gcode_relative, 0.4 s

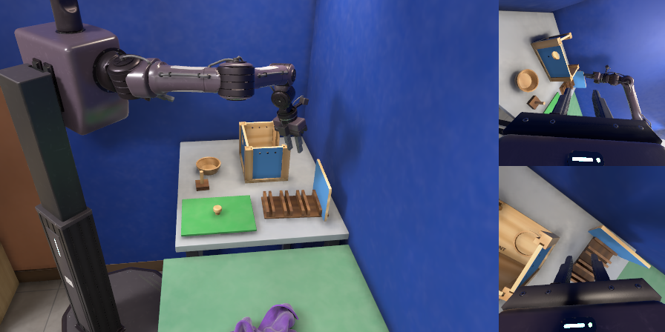R 520 -503 1057, 19 -18 -96, -11 -98 17, 35. L 377 -32 1182, 47 -83 -29, -4 -35 94, 40. Base. Camera -538 -1111 1766, 66 51 -55, 62 -79 2

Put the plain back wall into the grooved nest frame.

T1 G91 G1 X-5.0 Y-69.4 Z0.5 A4.2 B8.0 C24.5 S34.9
